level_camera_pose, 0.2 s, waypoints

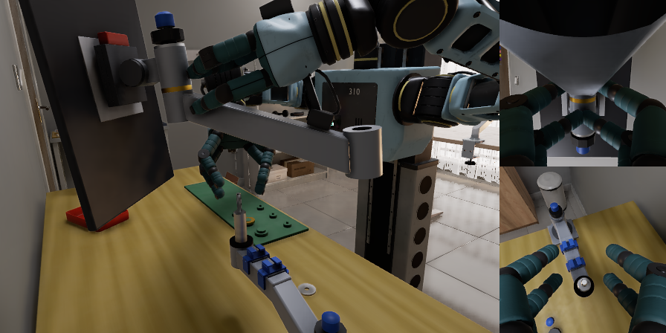R -21 162 481, 11 69 -72, -99 0 -15, 48, tips 19 -32 131, 19 32 131, -19 32 131, -19 -32 131. L -55 15 384, -91 34 22, -24 -1 -97, 25, tips 20 20 129, 19 -21 131, -19 -5 124, -19 5 124. Base. Camera 1180, -1 27 96, 100 4 0
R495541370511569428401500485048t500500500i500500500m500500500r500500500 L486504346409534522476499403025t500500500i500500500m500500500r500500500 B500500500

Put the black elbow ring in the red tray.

R495540370512568428401500484048t500500499 L487503346406527522476499403010t499472486i500543472m500522485r500476483
